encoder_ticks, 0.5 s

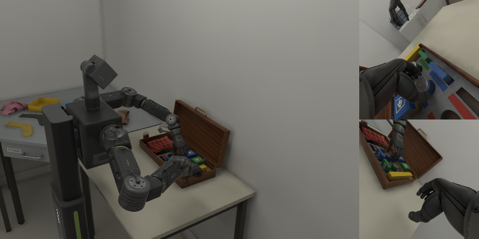R joints 103 110 -118 139 66 -34 12, 371 -316 147, 19 9 -98, 89 41 21, 43, tips 12 12 104, 18 67 105, 3 68 105, -11 68 102, -24 69 92. L joints 85 25 -105 85 116 -45 -52, 497 -12 74, 0 0 -100, 12 99 0, 44, tips 12 -11 104, 18 -68 105, 3 -68 105, -10 -68 102, -23 -70 92. Torso joints 714. Base. Camera -394 -1358 1048, 50 75 -42, 84 -55 2
3214,3299,710,3634,2801,1655,2180,43,12,12,104,18,67,105,3,68,105,-11,68,102,-24,69,92,3013,2328,856,3011,3367,1534,1459,44,12,-11,104,18,-68,105,3,-68,105,-10,-68,102,-23,-70,92,714,0,0,2048

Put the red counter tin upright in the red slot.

3214,3298,707,3635,2795,1657,2184,44,12,12,104,17,67,105,3,68,105,-11,67,102,-24,69,91,3069,2429,828,3113,3351,1567,1544,46,12,-10,104,18,-68,105,3,-69,105,-10,-69,102,-23,-71,92,715,0,0,2048
